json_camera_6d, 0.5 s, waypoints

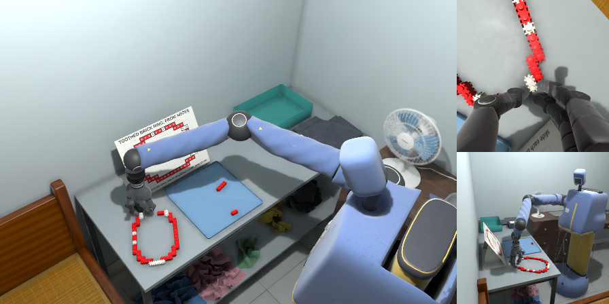R -388 265 1896, -4 73 68, -97 -20 16, 8, tips 0 -18 177, 15 17 178, -15 10 177. Base. Camera 2320, 3 -72 -69
{"arm": {"position": [-0.388, 0.265, 1.896], "rotation": [-0.259, 0.652, -0.713, -0.965, -0.205, 0.164], "gripper": 0.008, "thumb": [0.000, -0.018, 0.177], "index": [0.015, 0.017, 0.178], "middle": [-0.015, 0.010, 0.177]}, "base": [0.000, 0.000, 0.000]}

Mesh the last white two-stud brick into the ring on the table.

{"arm": {"position": [-0.388, 0.266, 1.898], "rotation": [-0.231, 0.656, -0.718, -0.972, -0.185, 0.144], "gripper": 0.007, "thumb": [0.000, -0.018, 0.177], "index": [0.015, 0.017, 0.178], "middle": [-0.015, 0.010, 0.177]}, "base": [0.000, 0.000, 0.000]}
